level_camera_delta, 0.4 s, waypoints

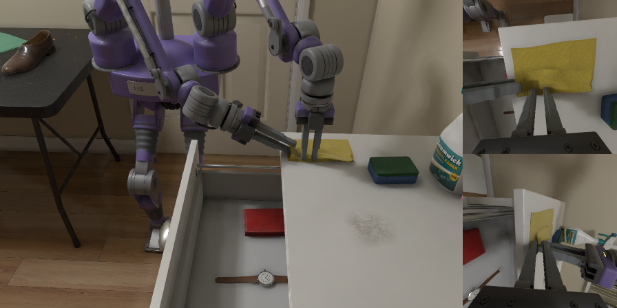R 138 573 830, 90 42 -12, 42 -91 -6, 12. L 184 583 803, 0 100 0, 100 0 -4, 14. Camera 797, 0 58 81, 100 1 0

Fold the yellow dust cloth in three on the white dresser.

R476492511483494500504 L500501500500501500500
